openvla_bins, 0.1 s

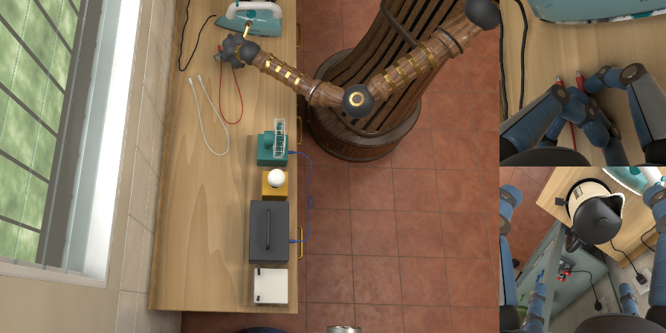R 72 -884 1561, -5 34 94, -99 -14 -1, 195, tips 0 -110 179, 109 0 179, 0 109 179, -109 0 179. L -87 -477 1785, -31 -29 91, 87 -46 15, 12, tips 0 17 166, -25 0 112, 0 -15 163, 17 0 144. Base. Camera 1560, 1 -31 -95

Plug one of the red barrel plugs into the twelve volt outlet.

128 128 128 128 128 128 255 128 128 128 128 128 128 128 128 128 128 128 128 128 128 128 128 128 128 0 128 121 127 128 128 128 128 130 127 128 128 128 128 128 128
